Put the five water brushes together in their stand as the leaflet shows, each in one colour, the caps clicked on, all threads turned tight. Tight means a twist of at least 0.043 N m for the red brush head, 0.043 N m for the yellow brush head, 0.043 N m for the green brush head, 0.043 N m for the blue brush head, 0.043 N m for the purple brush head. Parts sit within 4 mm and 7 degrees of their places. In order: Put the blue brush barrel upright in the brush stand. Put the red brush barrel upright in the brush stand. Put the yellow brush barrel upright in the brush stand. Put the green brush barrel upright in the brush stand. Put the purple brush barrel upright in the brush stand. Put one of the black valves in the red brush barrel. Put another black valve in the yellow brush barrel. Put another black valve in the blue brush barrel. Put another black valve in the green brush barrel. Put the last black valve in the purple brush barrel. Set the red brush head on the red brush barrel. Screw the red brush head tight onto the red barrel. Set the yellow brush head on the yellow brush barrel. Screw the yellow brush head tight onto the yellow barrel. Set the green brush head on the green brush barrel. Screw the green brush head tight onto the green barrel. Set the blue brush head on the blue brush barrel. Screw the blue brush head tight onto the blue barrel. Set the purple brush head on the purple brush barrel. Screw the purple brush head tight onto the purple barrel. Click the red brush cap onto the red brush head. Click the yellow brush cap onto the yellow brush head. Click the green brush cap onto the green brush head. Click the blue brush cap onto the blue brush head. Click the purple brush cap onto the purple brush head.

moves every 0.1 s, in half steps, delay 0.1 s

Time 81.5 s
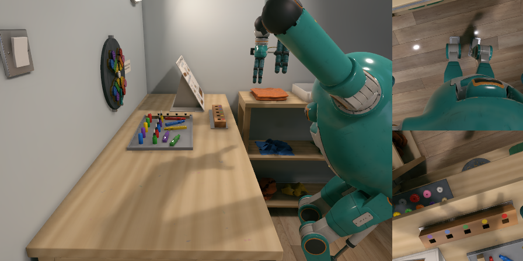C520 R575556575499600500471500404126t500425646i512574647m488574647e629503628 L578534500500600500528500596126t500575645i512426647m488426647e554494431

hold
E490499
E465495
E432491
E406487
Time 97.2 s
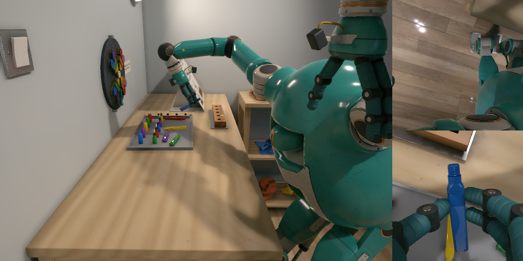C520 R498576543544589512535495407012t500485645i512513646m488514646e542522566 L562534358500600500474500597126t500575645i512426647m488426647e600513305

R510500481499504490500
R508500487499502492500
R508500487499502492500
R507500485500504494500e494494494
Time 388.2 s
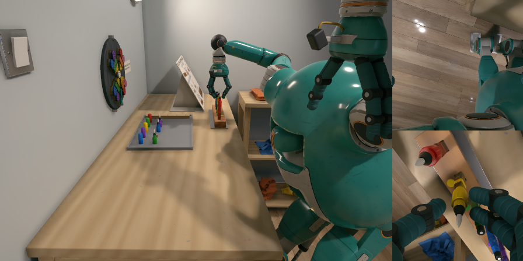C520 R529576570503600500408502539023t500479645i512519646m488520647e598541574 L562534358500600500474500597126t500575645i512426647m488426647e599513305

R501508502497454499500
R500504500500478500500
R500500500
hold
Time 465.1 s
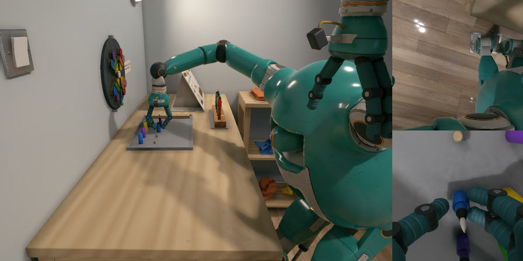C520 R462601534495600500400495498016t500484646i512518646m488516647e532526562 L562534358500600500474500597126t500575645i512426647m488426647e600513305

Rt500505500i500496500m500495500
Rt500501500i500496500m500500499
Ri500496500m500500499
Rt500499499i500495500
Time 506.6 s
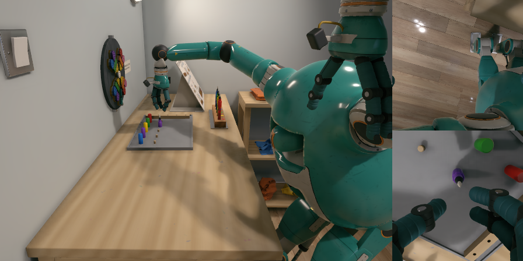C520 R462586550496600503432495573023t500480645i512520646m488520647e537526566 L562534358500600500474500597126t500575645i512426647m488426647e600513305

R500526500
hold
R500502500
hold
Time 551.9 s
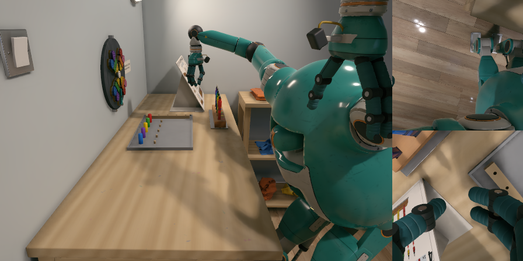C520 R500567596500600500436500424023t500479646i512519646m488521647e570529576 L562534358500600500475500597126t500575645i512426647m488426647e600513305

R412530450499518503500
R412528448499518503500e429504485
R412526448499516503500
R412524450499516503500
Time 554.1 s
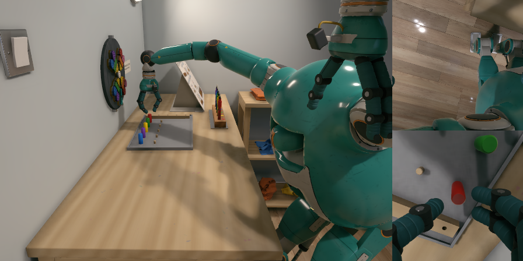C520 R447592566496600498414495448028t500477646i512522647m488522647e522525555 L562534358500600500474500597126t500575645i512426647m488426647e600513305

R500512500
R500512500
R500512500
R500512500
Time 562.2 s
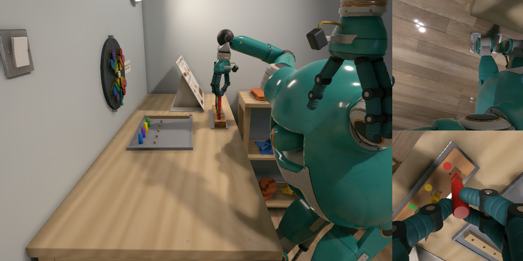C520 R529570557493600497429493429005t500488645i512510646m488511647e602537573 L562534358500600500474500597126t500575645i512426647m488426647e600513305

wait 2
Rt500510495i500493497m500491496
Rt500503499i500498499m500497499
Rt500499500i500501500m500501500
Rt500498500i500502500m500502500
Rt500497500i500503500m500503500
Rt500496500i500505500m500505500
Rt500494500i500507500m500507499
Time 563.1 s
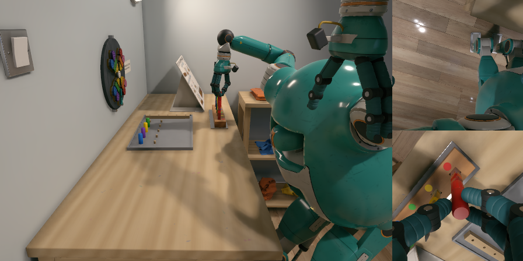C520 R529570557493600497430493429011t500485645i512512646m488514647e602537573 L562534358500600500475500597126t500575645i512426647m488426647e600513305

Ri500506501m500505500
Rt500497501m500502500
hold
R500496500
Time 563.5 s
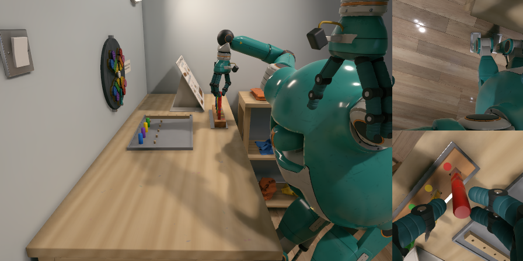C520 R529571557493600497429493429023t500480645i512519647m488520647e602537573 L562534358500600500475500597126t500575645i512426647m488426647e600513305

R500486500
R497472499500496500500
R489462498499482498500
R479460495499466498500
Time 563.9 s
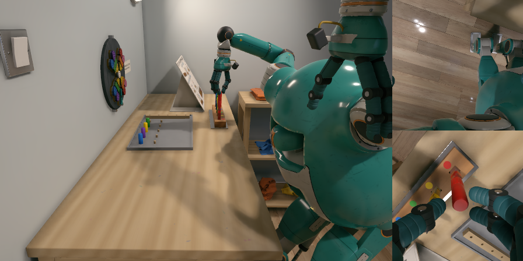C520 R529566557493600497431493428023t500479646i512519647m488520647e602536573 L562534358500600500475500597126t500575645i512426647m488426647e600513305

R465474491500452500500
R455492486500444500500
R452504485499442498500
R455508486499442498500
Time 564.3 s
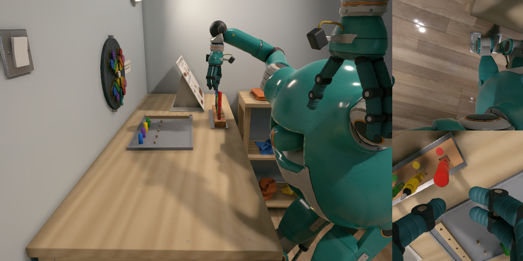C520 R521562555495600495462493408023t500479646i512519647m488520647e591534575 L562534358500600500475500597126t500575645i512426647m488426647e600513305

R457512487498442501500
R459512487498442501500
R462512488500442500500
R462514488500442500500
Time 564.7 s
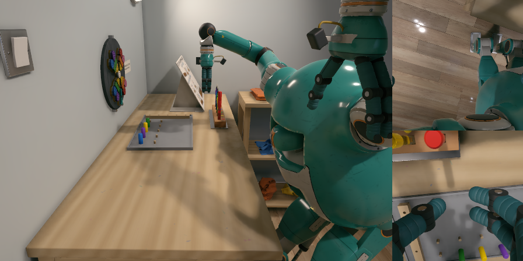C520 R512564552499600492505492400023t500479646i512519647m488520647e580534577 L562534358500600500474500597126t500575645i512426647m488426647e600513305

R463514490500442500500
R464514489500442500500
R466514489500440500500
R467514490500440500500
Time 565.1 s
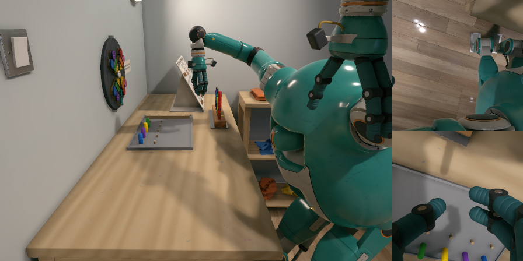C520 R504567550502600493547493412023t500479646i512519647m488520647e570534577 L562534358500600500474500597126t500575645i512426647m488426647e600513305

R467514490500442500500
R467514490498442501500
R467514490499442503500e468490492
R469512490501442502500e469486492
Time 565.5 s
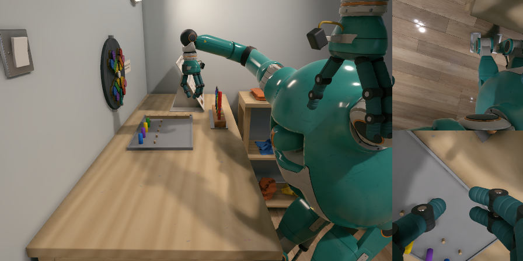C520 R497570548505600494580492440023t500479646i512519647m488520647e562533576 L562534358500600500474500597126t500575645i512426647m488426647e600513305

R469514490500442500500
R469514490500442500500
R469514492500440500500
R469512492500440500500
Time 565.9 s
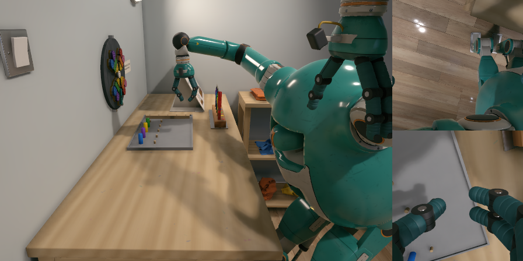C520 R490573546507600497598493479023t500479646i512519647m488520647e555531574 L562534358500600500475500597126t500575645i512426647m488426647e600513305

R469512490498442501500
R469512490498442501500
R467512490501442502500
R467510490501440502500
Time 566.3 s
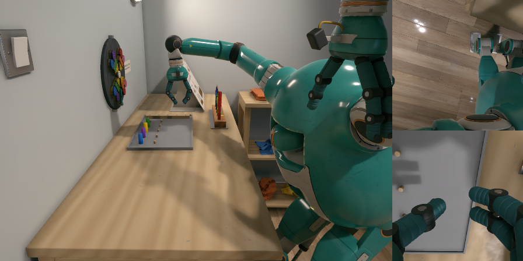C520 R483576544507600500597493523023t500479646i512519647m488520647e548529572 L562534358500600500474500597126t500575645i512426647m488426647e600513305

R467510490498440501500
R467510490498442501500
R466510489498442501500
R466510489500442500500
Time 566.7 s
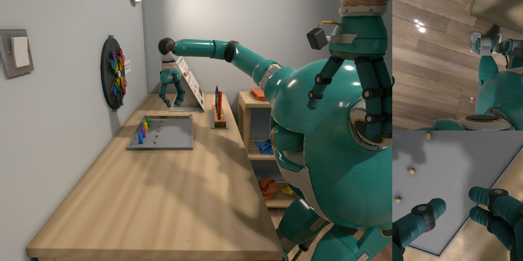C520 R476578542506600502578494562023t500479646i512519647m488520647e542527568 L562534358500600500474500597126t500575645i512426647m488426647e600513305

R464508487501442502500
R464506489499440503500
R464506487498440501500
R464506487498442501500
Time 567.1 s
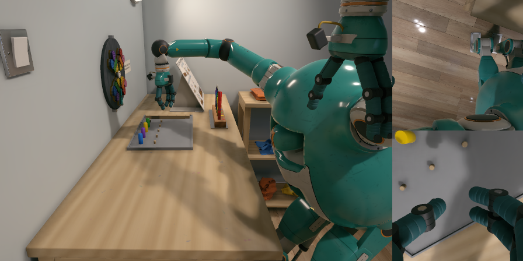C520 R468580539504600504544494590023t500479646i512519647m488520647e536525565 L562534358500600500475500597126t500575645i512426647m488426647e600513305

R461506486498442501500
R460508489500442500500
R457508487500440500500e470498476
R457508486498442501500
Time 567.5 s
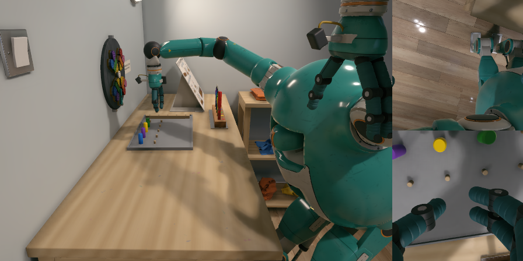C520 R460581536502600506501494600023t500479646i512519647m488520647e530522560 L562534358500600500475500597126t500575645i512426647m488426647e600513305

R455512486498442501500
R455516486499442503500
R464530487498450501500
R476540492498462501500
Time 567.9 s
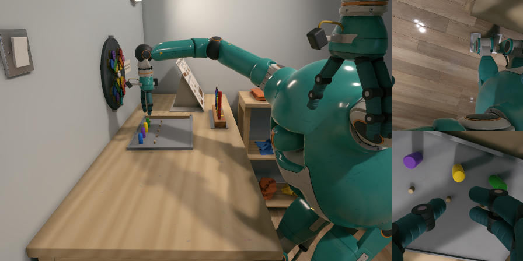C520 R450584533499600505460495591023t500479646i512519647m488520647e523522554 L562534358500600500474500597126t500575645i512426647m488426647e600513305

R489540498498478501500
R498532501
R500516500501500502500
hold
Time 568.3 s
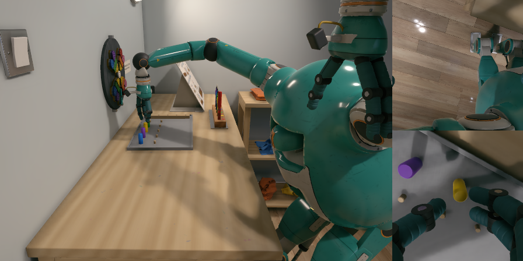C520 R448592533498600504448496585023t500479646i512519647m488520647e520523551 L562534358500600500475500597126t500575645i512426647m488426647e600513305

R500500500
hold
Rt500497500i500503500m500503500
R497504499
R497506499i500503500
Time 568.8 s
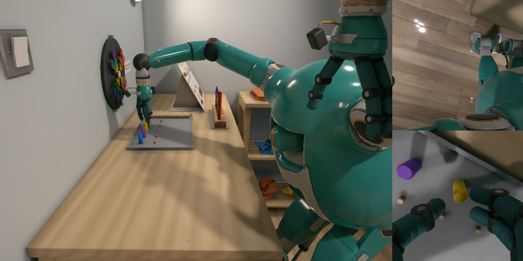C520 R448592533498600504448495585026t500478646i512521647m488521647e520524552 L562534358500600500474500597126t500575645i512426647m488426647e600513305

R497510499
R500512500
R500512500
R500510500
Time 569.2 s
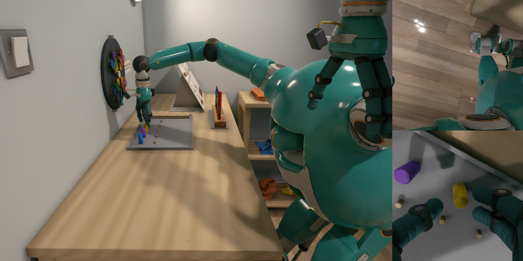C520 R447594533498600504448495585029t500476646i512523647m488522647e519524551 L562534358500600500474500597126t500575645i512426647m488426647e600513305

R500510500
R500512500
R500512500
R500512500e498492494
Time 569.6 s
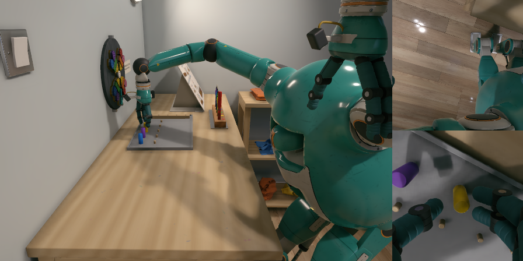C520 R447597533498600504448495585029t500476646i512523647m488522647e519524551 L562534358500600500474500597126t500575645i512426647m488426647e600513305

R500512500e498492494
R499506498e499498498
hold
hold
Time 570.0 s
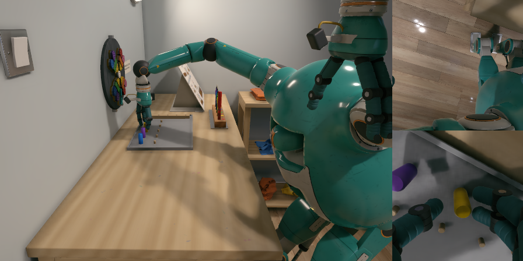C520 R447599532498600504448495585029t500476646i512523647m488522647e518524550 L562534358500600500475500597126t500575645i512426647m488426647e600513305

Rt500502500i500498500m500498500
Rt500506500i500495500m500495500
Ri500495500
Rt500506500i500495500m500495500
Rt500506500i500495500m500495500
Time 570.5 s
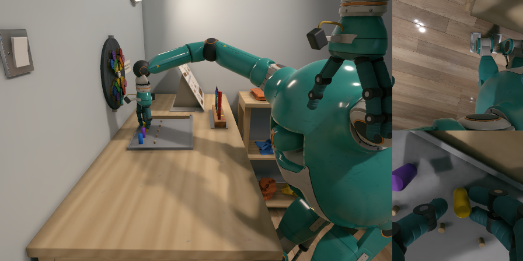C520 R447599532498600504448495585020t500482646i512519647m488518647e518524550 L562534358500600500474500597126t500575645i512426647m488426647e600513305

Rt500506500i500495500m500495500
Rt500506500i500495500m500495500
Rt500506500i500495500m500495500
Rt500500499i500497500m500500499
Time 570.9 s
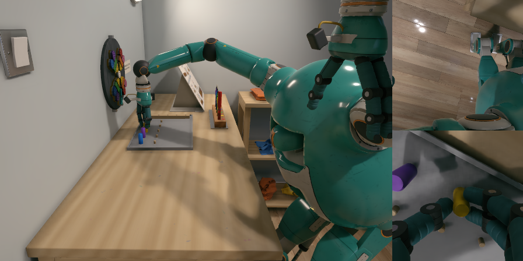C520 R447599532498600504448495585009t500488646i512514647m488514647e518524550 L562534358500600500474500597126t500575645i512426647m488426647e600513305

Rt500506497i500496498m500495498
R500502500t500512494i500492496m500490496
Rt500518492i500488495m500487495
R500500500t500516492i500489495m500487495
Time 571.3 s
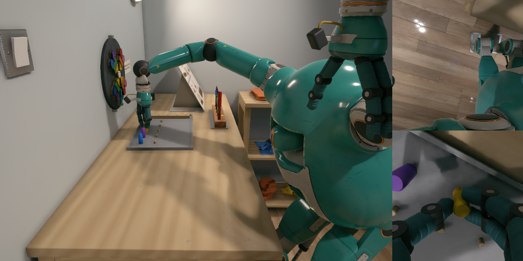C520 R447599532498600504448495585006t500489645i512512646m488513647e518524550 L562534358500600500474500597126t500575645i512426647m488426647e600513305

R500492500
R500480500
R501462502m500486494
R505448502
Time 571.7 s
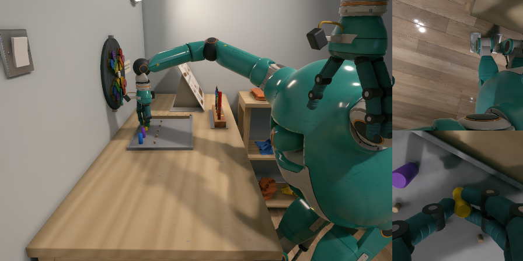C520 R447596532498600504448495585005t500490645i512512646m488513647e519523550 L562534358500600500474500597126t500575645i512426647m488426647e600513305

R520438510
R541434520
R564436531
R579444538
